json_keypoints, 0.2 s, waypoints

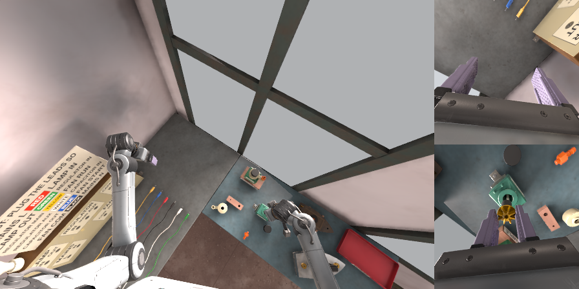R 269 -249 147, 0 0 -100, -58 81 0, 31. L 385 373 315, 0 0 -100, 0 100 0, 94. Base. Camera 215 9 1098, 36 6 -93, 16 -99 0
{"right": {"points": [269.0, -248.3, 266.9, 284.1, -269.6, 147.0, 254.3, -228.0, 146.8]}, "left": {"points": [385.3, 372.9, 434.6, 385.2, 429.8, 314.6, 385.3, 315.8, 314.6]}, "base": [0.0, 0.0, 0.000]}

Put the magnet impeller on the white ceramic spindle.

{"right": {"points": [267.5, -246.0, 263.9, 281.3, -264.9, 143.9, 254.2, -227.2, 143.8]}, "left": {"points": [385.6, 372.7, 434.7, 385.6, 429.7, 314.7, 385.6, 315.7, 314.7]}, "base": [0.1, 0.0, 0.000]}
